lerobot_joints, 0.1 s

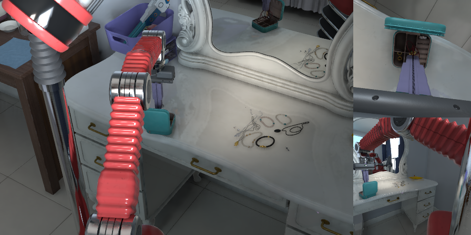R joints -72 52 53 0 74 6, 252 701 885, 0 0 -100, -92 40 0, 1. Camera 43 -837 2037, 14 77 -62, 98 -20 -4
{"j1.pos": -71.8, "j2.pos": 52.5, "j3.pos": 53.3, "j4.pos": -0.2, "j5.pos": 74.1, "j6.pos": 5.6, "grip.pos": 1}

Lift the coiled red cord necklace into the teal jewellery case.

{"j1.pos": -70.7, "j2.pos": 53.1, "j3.pos": 55.2, "j4.pos": -0.2, "j5.pos": 71.6, "j6.pos": 4.4, "grip.pos": 0}
